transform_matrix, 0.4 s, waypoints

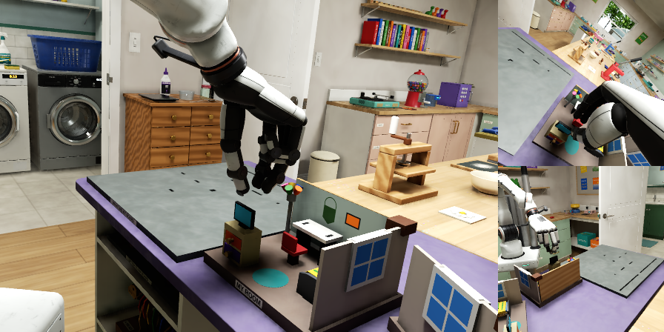R 445 301 170, 4 3 -100, 78 62 5, 19, tips 22 47 177, 34 86 178, 9 87 178, -14 57 92, -30 55 83. Base. Camera 425 -374 378, 2 97 -26, 100 1 10
matrix: -0.619 0.784 0.041 0.445 0.785 0.619 0.028 0.301 -0.004 0.050 -0.999 0.170; gripper: 0.019; thumb: 0.022 0.047 0.177; index: 0.034 0.086 0.178; middle: 0.009 0.087 0.178; ring: -0.014 0.057 0.092; little: -0.030 0.055 0.083
base: 0.000 0.000 0.000

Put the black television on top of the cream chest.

matrix: -0.619 0.784 0.038 0.494 0.785 0.619 0.026 0.232 -0.003 0.046 -0.999 0.198; gripper: 0.062; thumb: 0.022 0.023 0.177; index: 0.034 0.110 0.178; middle: 0.009 0.111 0.178; ring: -0.014 0.057 0.093; little: -0.030 0.055 0.084
